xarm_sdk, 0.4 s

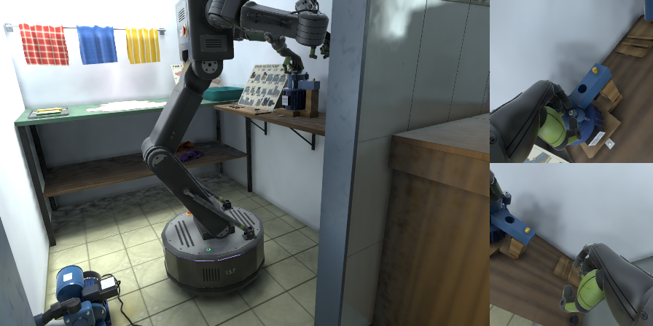R 473 -184 1036, 0 0 -100, 99 14 0, 23, tips 17 21 106, 17 73 107, 6 44 74, -10 40 66, -21 39 60. L 494 71 967, 1 1 -100, -98 19 0, 9, tips 17 -29 107, 18 -64 108, 6 -43 74, -9 -40 66, -21 -39 59. Base. Camera -329 -1296 1027, 35 88 -32, 93 -38 -3
right.set_servo_cartesian([473.0, -184.4, 1035.8, 179.8, 0.2, 97.8])
right.set_gripper_position(204)
right.move_thumb(16.8, 20.5, 106.1)
right.move_index(16.9, 73.2, 107.3)
right.move_middle(6.2, 43.8, 74.3)
right.move_ring(-9.6, 39.9, 65.9)
right.move_little(-20.9, 39.2, 59.9)
left.set_servo_cartesian([494.1, 70.9, 967.1, -179.8, 0.6, -101.0])
left.set_gripper_position(81)
left.move_thumb(17.0, -29.5, 106.7)
left.move_index(17.7, -64.2, 108.2)
left.move_middle(5.9, -43.2, 74.4)
left.move_ring(-9.4, -40.3, 65.7)
left.move_little(-21.1, -39.3, 59.2)
base.move(0.0, 0.0, 0.0)

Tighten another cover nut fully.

right.set_servo_cartesian([473.0, -184.5, 1035.7, 179.8, 0.2, 97.8])
right.set_gripper_position(209)
right.move_thumb(16.8, 20.5, 106.2)
right.move_index(16.6, 74.0, 107.6)
right.move_middle(6.2, 43.9, 74.4)
right.move_ring(-9.7, 39.9, 65.6)
right.move_little(-20.6, 39.2, 59.9)
left.set_servo_cartesian([493.8, 71.1, 961.9, -179.9, 0.7, -101.1])
left.set_gripper_position(43)
left.move_thumb(18.0, -34.5, 106.7)
left.move_index(18.7, -58.2, 108.2)
left.move_middle(5.8, -43.3, 73.7)
left.move_ring(-9.6, -40.4, 65.3)
left.move_little(-20.9, -39.3, 59.2)
base.move(-0.1, 0.1, 0.0)
